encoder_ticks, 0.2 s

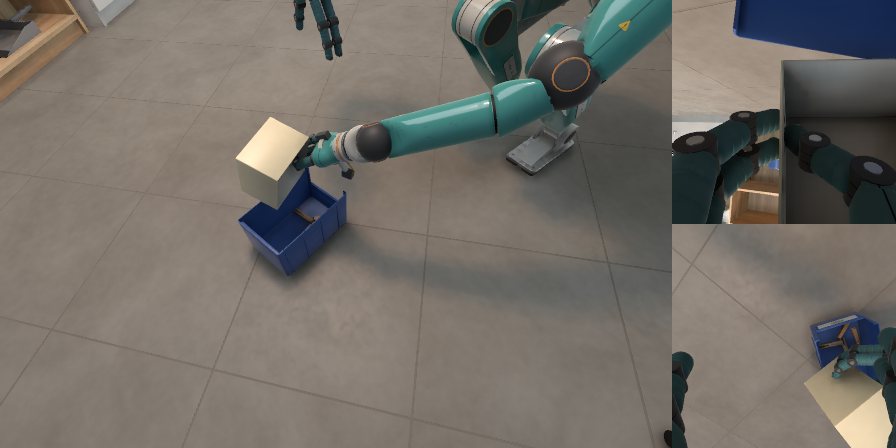R joints 88 72 -40 113 75 -96 -33, 560 -238 400, 0 0 -100, 0 100 0, 126, tips 0 -75 146, 12 74 147, -12 74 147. L joints 88 16 -46 43 -84 22 22, 699 -131 212, 40 -76 -51, 89 46 0, 0, tips 0 7 145, 12 -8 146, -12 -6 146. Torso joints 14. Camera 896 419 763, -25 -50 -83, -84 53 -6
3054,2864,1591,3330,2903,951,1676,126,0,-75,146,12,74,147,-12,74,147,3050,2232,1529,2535,1090,2295,2301,0,0,7,145,12,-8,146,-12,-6,146,14

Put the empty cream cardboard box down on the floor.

3054,2864,1591,3330,2903,951,1675,126,0,-75,146,12,74,147,-12,74,147,3117,2245,1428,2547,905,2343,2595,0,0,-14,133,12,9,138,-12,10,138,15
